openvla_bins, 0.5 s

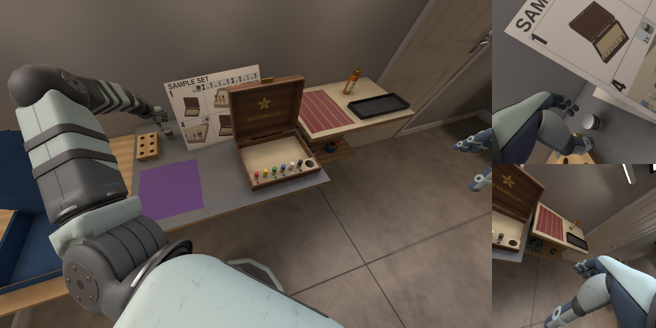R 419 1 324, 0 58 82, 41 -74 53, 81, tips 13 -10 103, 18 89 104, 3 90 105, -11 90 102. L -372 -177 773, 0 58 81, 10 81 -58, 48, tips 12 -9 104, 20 -69 105, 5 -70 105, -9 -34 55. Base. Head 24 55. Camera 650, 0 -57 -82

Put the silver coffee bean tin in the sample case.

128 128 128 128 128 128 255 128 128 128 128 128 128 128 128 128 128 128 128 117 130 161 128 126 125 153 128 128 128 128 128 128 128 128 128 128 128 128 128 128 128 128 128
